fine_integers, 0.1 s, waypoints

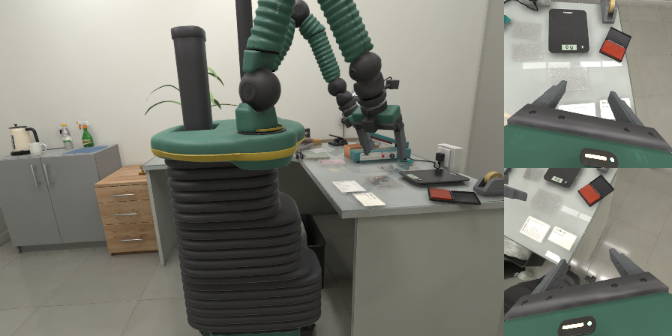R 413 -161 983, 36 30 -88, 64 -77 0, 90. L 505 161 944, 48 -12 -87, -25 -97 -1, 90. Base. Camera 41 -960 1174, -1 97 -26, 100 0 -6
41251,-16115,98291,-27248,-9874,-6803,9028,50486,16127,94449,29552,-3833,7922,9008,0,0,0

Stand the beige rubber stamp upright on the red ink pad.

41162,-16087,98330,-27266,-9943,-6757,9028,50422,16208,94468,29540,-3830,7940,9008,-7376,2158,631
